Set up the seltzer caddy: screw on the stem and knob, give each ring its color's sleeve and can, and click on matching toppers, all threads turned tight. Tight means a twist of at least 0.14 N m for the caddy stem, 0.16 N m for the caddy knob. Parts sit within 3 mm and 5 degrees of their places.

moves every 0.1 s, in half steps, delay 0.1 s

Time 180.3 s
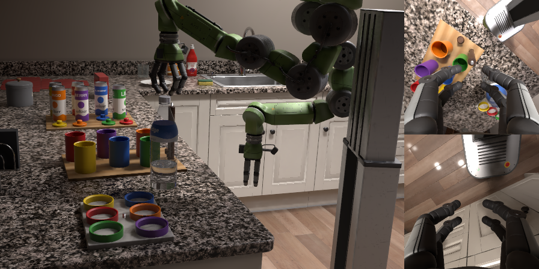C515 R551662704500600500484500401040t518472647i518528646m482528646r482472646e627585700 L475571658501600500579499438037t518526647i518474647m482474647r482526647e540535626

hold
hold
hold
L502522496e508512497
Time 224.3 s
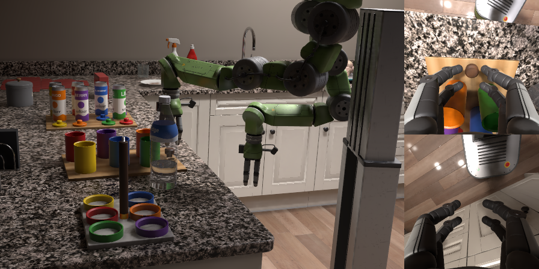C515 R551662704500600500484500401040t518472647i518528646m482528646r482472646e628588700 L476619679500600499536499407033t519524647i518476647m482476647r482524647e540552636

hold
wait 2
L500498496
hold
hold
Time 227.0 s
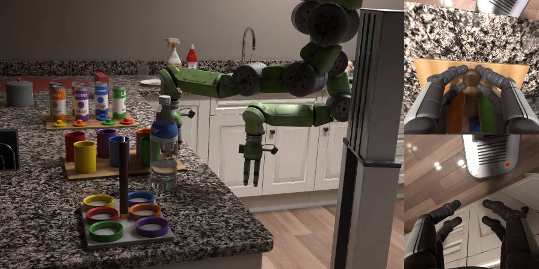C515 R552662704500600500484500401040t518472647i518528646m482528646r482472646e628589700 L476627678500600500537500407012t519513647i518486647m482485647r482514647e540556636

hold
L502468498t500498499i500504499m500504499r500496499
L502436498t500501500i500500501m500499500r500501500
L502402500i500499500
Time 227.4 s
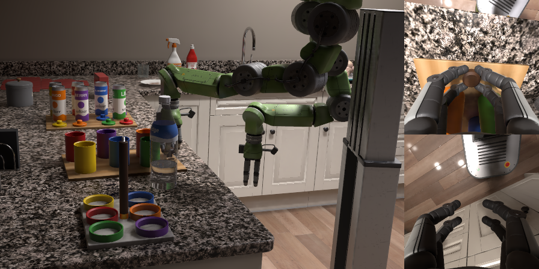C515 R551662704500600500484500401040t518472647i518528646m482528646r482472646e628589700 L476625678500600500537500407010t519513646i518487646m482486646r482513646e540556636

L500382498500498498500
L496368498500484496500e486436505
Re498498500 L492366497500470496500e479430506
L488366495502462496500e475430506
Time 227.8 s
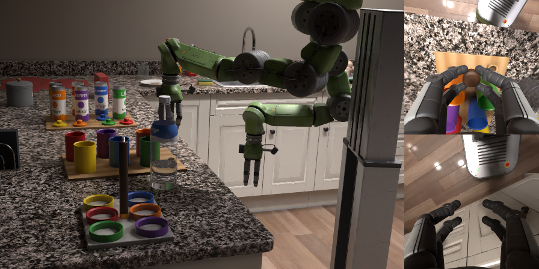C515 R552662704500600500484500401040t518472647i518528646m482528646r482472646e628588700 L476602678500600500541500409013t519514647i518485646m482485646r482514646e539546636

Re498500500 L485366493503456494500i500501500e471426505
Re500502500 L477366490503454494500r500499500e463420505
L469370487503452494500m500501500e459416504
Re498498500 L454384476504450496500e452420498
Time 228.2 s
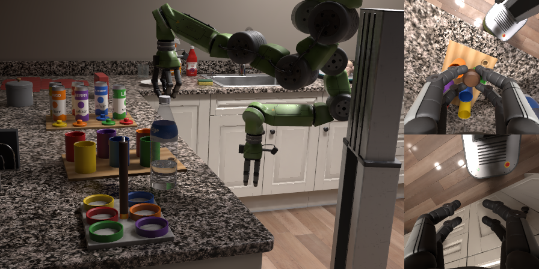C515 R551662704500600500484500401040t518472647i518528646m482528646r482472646e628588700 L472575678503600503566500425013t519514647i518485647m482485646r482514646e534531637

Re498502500 L437402462504446498500e447426487
L426432437504442498500t499499500i500502499e444446473
Re500502500 L422454414504436498500e448458459
L428470393504434500500e457478448
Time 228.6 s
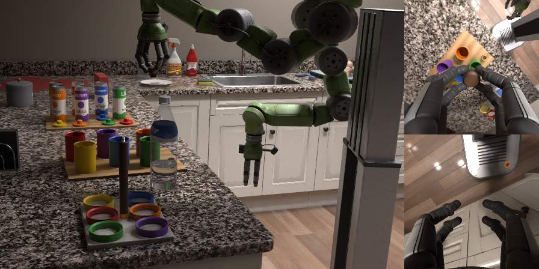C515 R552662704500600500484500401040t518472647i518528646m482528646r482472646e628588700 L459555670504600507590500456012t519514647i518485647m482485647r482514647e523516634

L441476382504434500500m500502499r500498499e467492441
L453478377502434502500
L464482374500432502500t500498499e486494438
L472482371498432502500e490498437
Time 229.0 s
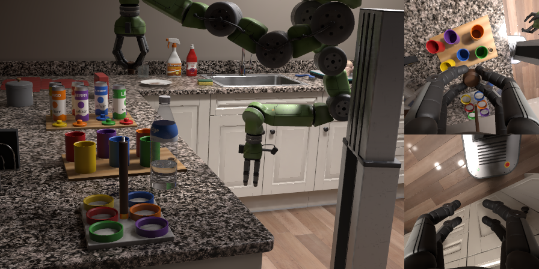C515 R551662704500600500484500401040t518472647i518528646m482528646r482472646e628588700 L445550647501599510600499503012t518514647i518486646m482485646r482514646e516512622

L478484369498434500500e492496439
L484486370496434500500e494494439
L486486368496432500500e491494441
Re498502500 L490490369496432498500e491488441
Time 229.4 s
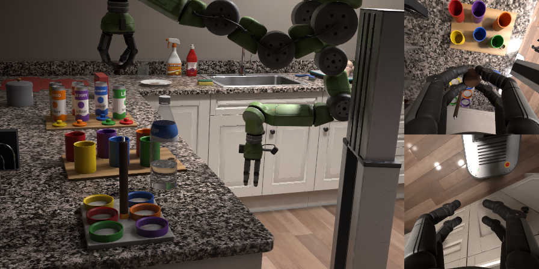C515 R552662704500600500484500401040t518472647i518528646m482528646r482472646e628588700 L440546620496600508587499550012t518513647i518486646m482485646r482514646e515510609

L494490369496434498500e491484441
L502496370494434495500e491492441
Re498500500 L508500370496434496500e496494439
L518512371496434496500e502502440
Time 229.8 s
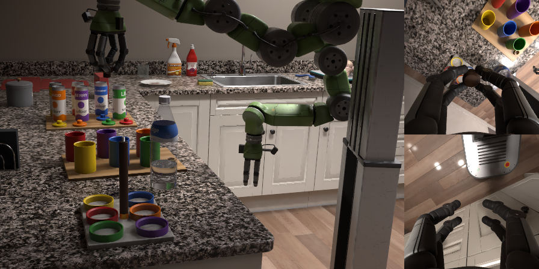C515 R551662703500600500484500401040t518472647i518528646m482528646r482472646e628588700 L438545592496600503553499585012t518513646i518486646m482485646r482514646e513508596

L526524374496434496500m500502499e508516440
Re498504502 L539542385498434496500i500502499e515536445
L548558398498438498500e527548452
Re498496500 L556574417498442498500t500498500m500503500e536564463
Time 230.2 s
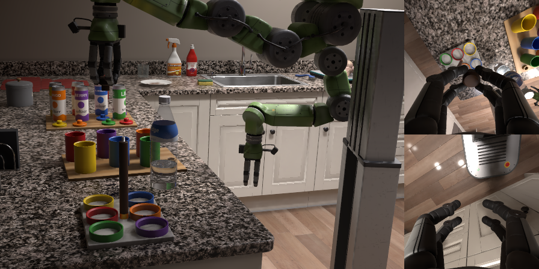C515 R551662703500600500484500401040t518472647i518528646m482528646r482472646e628589700 L444552562499600501501499600012t518513646i518486646m482485646r482514646e517513581

L556580435498446498500e537568473
L546568460500458498500e534558485
Re500500500 L532556479500472498500t500499499e521546492
L515526493
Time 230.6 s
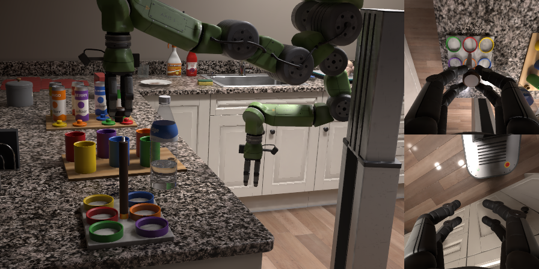C515 R552662703500600500484500401040t518472647i518528646m482528646r482472646e628589700 L453566550500600501469499595012t519513647i518486646m482485647r482514646e523524577

L506508501498496500500i500503500
Lm500502499
hold
Lr500498499
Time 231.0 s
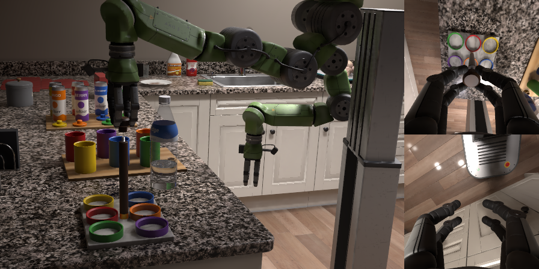C515 R551662703500600500484500401040t518472647i518528646m482528646r482472646e628588700 L454570549500600500463500593012t519514646i518486647m482485647r482514646e524527577

hold
L504498504i500502499m500502499
Lr500497500
L504498504t500498500
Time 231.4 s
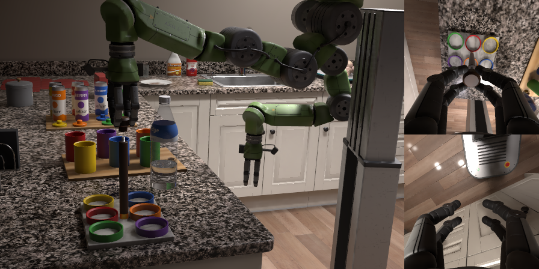C515 R551662703500600500484500401040t518472647i518528646m482528646r482472646e628588700 L455570549500600500463500593012t519514646i518486647m482485646r482514646e524527577

Li500502499m500502499
Lr500497499
hold
hold
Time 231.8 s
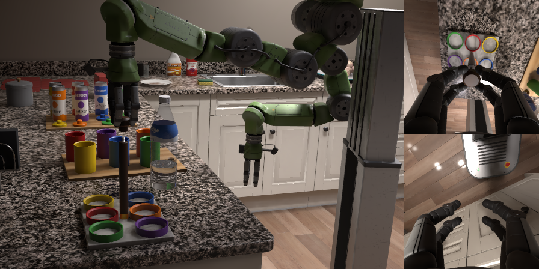C515 R551662703500600500484500401040t518472647i518528646m482528646r482472646e628588700 L455570550500600500463500593012t519513647i518486646m482485646r482514647e524527577

L502506500502500502500
L502516500504500502500t499498499
L502520500
L502518502
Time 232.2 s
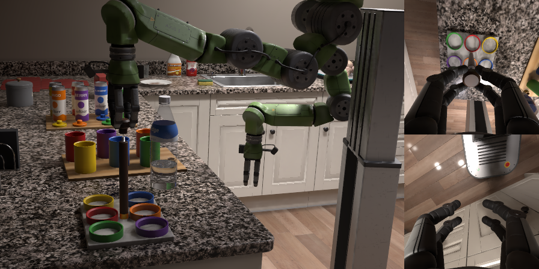C515 R551662703500600500484500401040t518472647i518528646m482528646r482472646e628588700 L455572549499600501463499593012t519513647i518486646m482485646r482514647e524528577

L504516502
L504514502
L502508502
Li500502499r500498498
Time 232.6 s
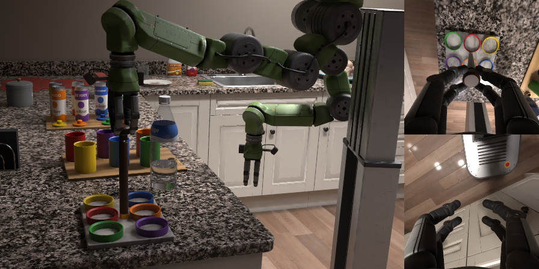C515 R551662703500600500484500401040t518472647i518528646m482528646r482472646e628588700 L454575550499600502463498593011t518513647i518486646m482485646r482513646e525531577

hold
L502502500t500499499
L502502500500504500500
L502500502498518500500r500498500
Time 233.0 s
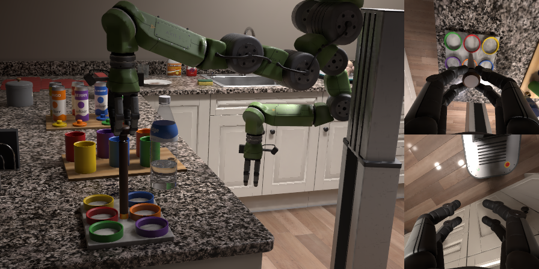C515 R552662703500600500484500401040t518472647i518528646m482528646r482472646e628588700 L454576550499600502463498593011t518513646i518486646m482485646r482514645e525531577

L502500502496536498500
L502500502498568498500t500498499i500503499m500503499
L502500500500598500500t500495498i500508497m500508497r500493497
L502500500500612500500t500494498i500510497m500510497r500491497e496512500
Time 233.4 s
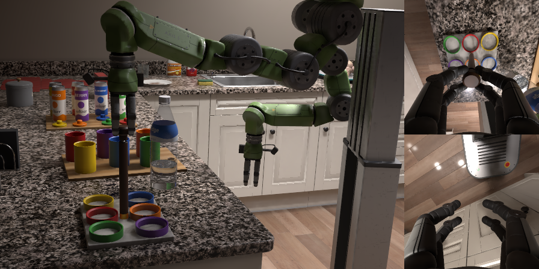C515 R552662703500600500484500401040t518472647i518528646m482528646r482472646e628588700 L455576550500600500490500599011t519513646i518486646m482485646r482514646e524532577

L504500500500614500500m500509497e498504500
L502498502500614500500i500508497r500491497e498500500
L502498502500616500500i500507497m500506498r500493497e498500500
L502498502500616500500t499496499i500506498m500505498r500495498e498500500
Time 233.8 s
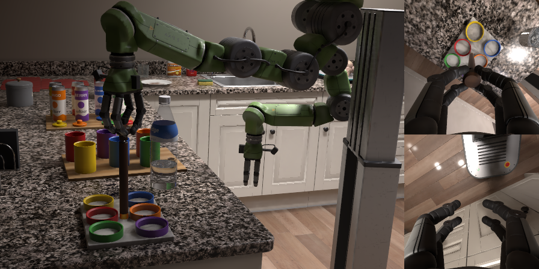C515 R551662703500600500484500401040t518472647i518528646m482528646r482472646e628588700 L455576549500600500565500576009t519512646i518487646m482487645r482513646e524533577

L502498500500614500500t499497499i500504499m500504499r500496499e498500500
L502498500500614500500t499498499m500503499r500497499e496500500
L502500500500616500500i500503499m500502499r500497499e496500500
L502500500500614500500t500498499i500502499m500501499r500498499e498500500
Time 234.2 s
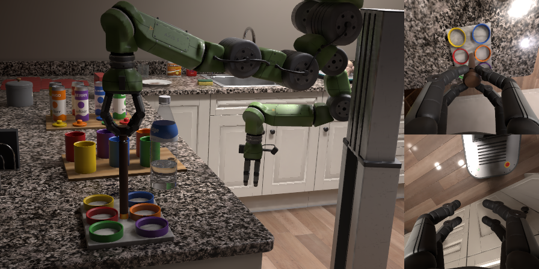C515 R552662703500600500484500401040t518472647i518528646m482528646r482472646e628588700 L455576549500600500600500503010t519513646i518487646m482487646r482514646e524534577

L502500500500614500500e498500500
L502500500500616500500i500503499m500503499r500496499e498500500
L502498500500616500500t499496499i500506498m500505499r500494498
L502500502500614500500t499495498i500507497m500507498r500493497e498502500
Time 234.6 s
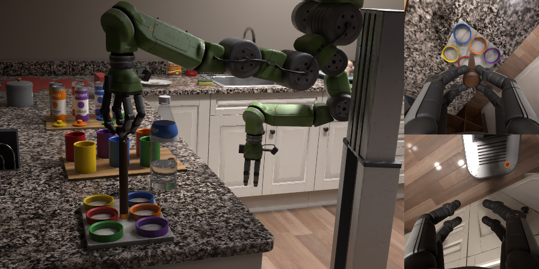C515 R552662703500600500484500401040t518472647i518528646m482528646r482472646e628588700 L455576549500600500569500428010t519513646i518487646m482487645r482514646e524534577

L502500500500614500500e498498502
L502498502500616500500t499496499i500506498m500505498r500495498e498498502
L502498502500616500500t499497499i500505498e496502500
L500498502500614500500r500496499e498500502
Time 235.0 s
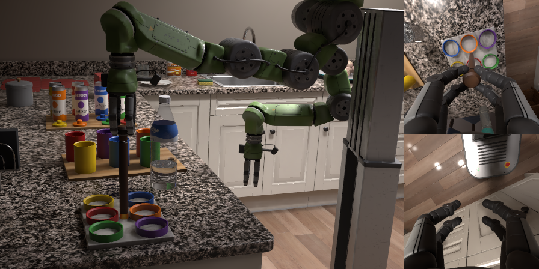C515 R552662703500600500484500401040t518472647i518528646m482528646r482472646e628588700 L455576549500600500493500400009t519512646i518487646m482487646r482513645e524534577

L502498502500614500500i500505499m500504499e498500502
L502498502500614502500t499498499i500505499e500502502
L502500502500616502500i500504499m500503499r500497499e500504500
L502500502500614500500e498502500
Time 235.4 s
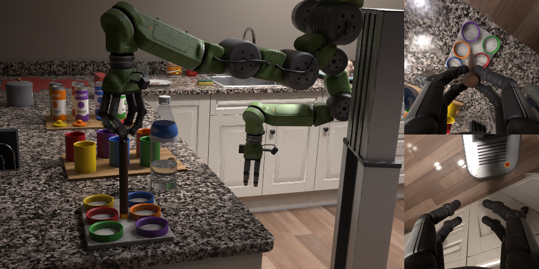C515 R552662703500600500484500401040t518472647i518528646m482528646r482472646e628588700 L455576549500600500416500446010t519512646i518486646m482487646r482513646e524534577

L502500502500612500500i500503499m500503499r500498499
L502500502500598500500
L502500502500578500500i500504499
L502498502500546500500r500497499
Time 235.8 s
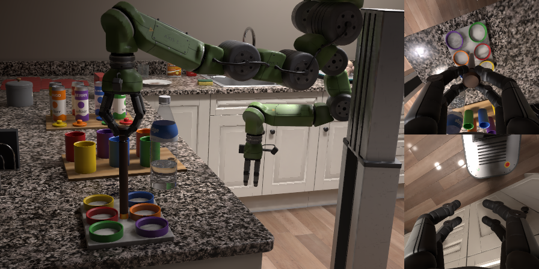C515 R552662703500600500484500401040t518472647i518528646m482528646r482472646e628588700 L455576549500600500401500511010t519512646i518486646m482486646r482514646e523536577

Li500505498m500504498
Li500504499m500503499
Li500503499r500498500
Lt500499500
L502496502500498502500t500502500i500499499m500499500r500501500
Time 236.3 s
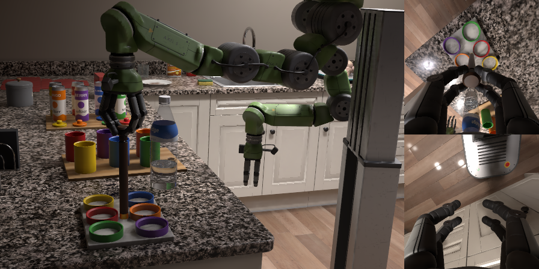C515 R552662703500600500484500401040t518472647i518528646m482528646r482472646e628588700 L455576549500600500405500531010t519512646i518486646m482486646r482514646e523537577

L502496502500494502500t500508500i500493500m500493500r500507500
L502496502500486500500t499512501i500489501m500489501r500511501
L502496502500472500500t499510501i500490501m500490501r500510501
L502496502500438500500
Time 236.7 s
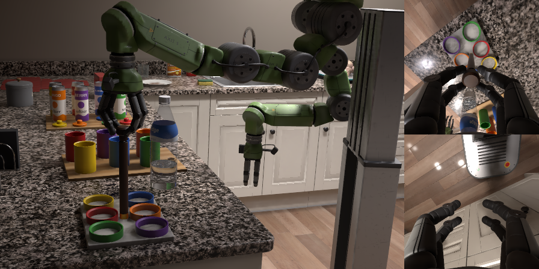C515 R551662703500600500484500401040t518472647i518528646m482528646r482472646e628588700 L454576550500600500403500524027t518522646i518479646m482478646r482521646e523536577

L504498500500402500500t500502500
L504496500500386500500i500499500m500499500
L504498500500382500500
L502498502498382500500
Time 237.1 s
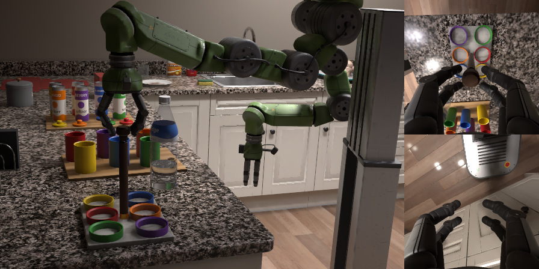C515 R551662703500600500484500401040t518472647i518528646m482528646r482472646e628588700 L454576549500600500410500456035t518525647i518474647m482475647r482525647e524531577

L502498502498382500500e500486502
L502498502500382500500e498498500
L502498500500382500500e498502498
L504498500500382500500e498500500
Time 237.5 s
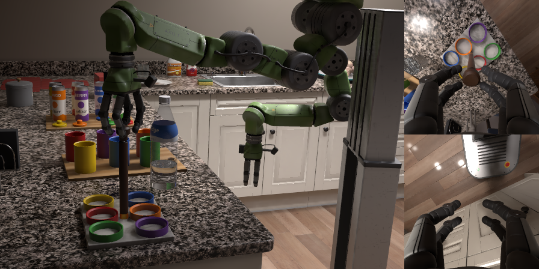C515 R551662703500600500484500401040t518472647i518528646m482528646r482472646e628589700 L454576549500600500475500403035t518525647i518474647m482474647r482525647e524529577

L504498502500382500500e500498500
L504498502500382500500e500500500
L504498502500382500500e498502500
L504498502500382500500e500500500
